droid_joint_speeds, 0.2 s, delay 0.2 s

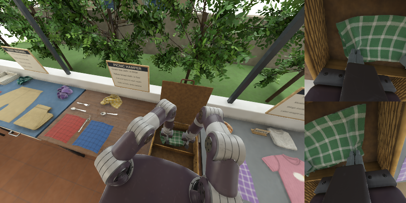R joints -3 55 39 82 0 5 3, 407 -173 58, 0 0 -100, 0 -100 0, 7. L joints -29 71 10 90 -1 9 29, 402 -2 61, 0 0 -100, -1 -100 0, 5. Torso joints 879. Base. Head 15 48. Camera 20 19 953, 64 17 -75, 26 -97 0

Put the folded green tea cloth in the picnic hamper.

[-0.01, 0.04, 0.06, 0.01, 0.03, -0.11, -0.02, 0.93, -0.05, 0.04, 0.05, 0.02, 0.00, -0.11, 0.05, 0.93, 0.000, 0.000, 0.000, 0.00, 0.00, 0.00]
